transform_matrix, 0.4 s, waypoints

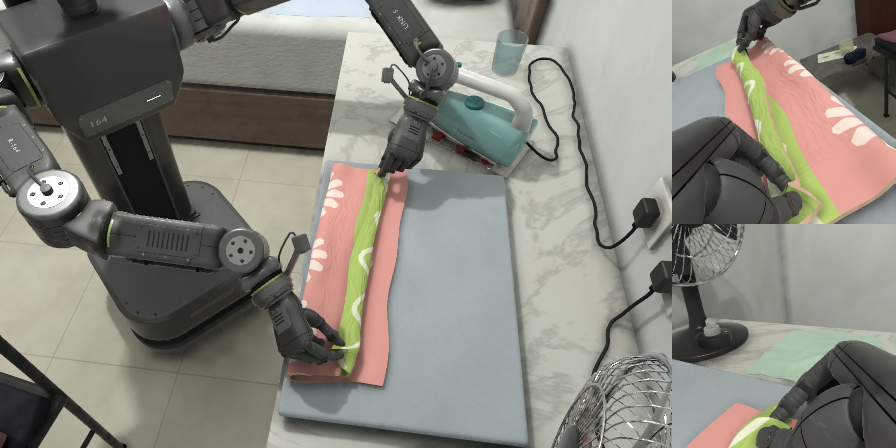R 778 25 816, 54 52 -66, 77 -62 14, 0, tips 16 30 104, 14 47 104, 5 37 56, -8 35 49, -18 34 45. L 535 324 816, -27 -26 -93, -68 73 0, 0, tips 14 -40 101, 13 -56 105, 5 -36 56, -8 -35 49, -18 -34 45. Camera 1042 -182 1555, -48 37 -79, 61 79 0
right matrix: 0.336 0.773 0.537 0.778 0.589 -0.618 0.521 0.025 0.735 0.141 -0.664 0.816; gripper: 0.000; thumb: 0.016 0.030 0.104; index: 0.014 0.047 0.104; middle: 0.005 0.037 0.056; ring: -0.008 0.035 0.049; little: -0.018 0.034 0.045
left matrix: -0.678 -0.684 -0.269 0.535 -0.634 0.730 -0.256 0.324 0.371 -0.003 -0.929 0.816; gripper: 0.000; thumb: 0.014 -0.040 0.101; index: 0.013 -0.056 0.105; middle: 0.005 -0.036 0.056; ring: -0.008 -0.035 0.049; little: -0.018 -0.034 0.045

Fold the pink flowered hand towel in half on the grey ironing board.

right matrix: 0.337 0.771 0.540 0.778 0.589 -0.620 0.518 0.024 0.734 0.144 -0.664 0.816; gripper: 0.017; thumb: 0.013 0.019 0.105; index: 0.013 0.060 0.105; middle: 0.005 0.036 0.062; ring: -0.008 0.035 0.054; little: -0.018 0.034 0.049
left matrix: -0.678 -0.683 -0.271 0.534 -0.634 0.730 -0.254 0.325 0.371 -0.001 -0.928 0.816; gripper: 0.016; thumb: 0.012 -0.019 0.105; index: 0.013 -0.059 0.105; middle: 0.005 -0.036 0.060; ring: -0.008 -0.034 0.054; little: -0.018 -0.034 0.048
